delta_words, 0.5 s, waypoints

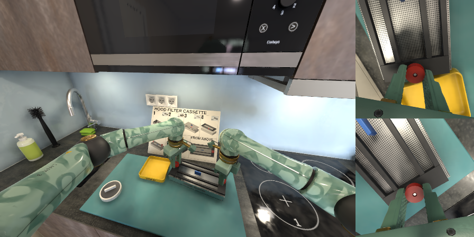R 195 462 339, 2 100 0, 68 -1 73, 26. L -9 462 428, 0 100 0, -72 0 -69, 26. Base. Camera 538, 0 45 89, 100 0 0

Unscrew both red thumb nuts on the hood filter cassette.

R left 3 up 2 cw 6 open 12 L right 3 up 1 cw 6 open 12 B500500500
